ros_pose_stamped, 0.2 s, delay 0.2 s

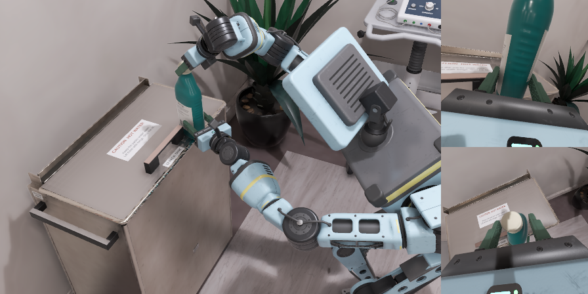R 633 -356 1092, 44 -53 -72, -76 -65 0, 58. L 626 -333 906, 43 -90 5, -90 -43 1, 59. Camera 731 914 1858, -11 -75 -65, -98 18 -5
right_pose: {position: {x: 0.6332, y: -0.3561, z: 1.0925}, orientation: {x: 0.843, y: -0.389, z: 0.337, w: 0.158}}
right_gripper: {position: 0.0579}
left_pose: {position: {x: 0.6264, y: -0.3331, z: 0.9059}, orientation: {x: 0.586, y: -0.365, z: 0.611, w: 0.388}}
left_gripper: {position: 0.0594}

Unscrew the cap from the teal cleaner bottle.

right_pose: {position: {x: 0.6370, y: -0.3567, z: 1.0916}, orientation: {x: 0.850, y: -0.374, z: 0.339, w: 0.152}}
right_gripper: {position: 0.0103}
left_pose: {position: {x: 0.6263, y: -0.3327, z: 0.9061}, orientation: {x: 0.584, y: -0.365, z: 0.613, w: 0.388}}
left_gripper: {position: 0.0497}
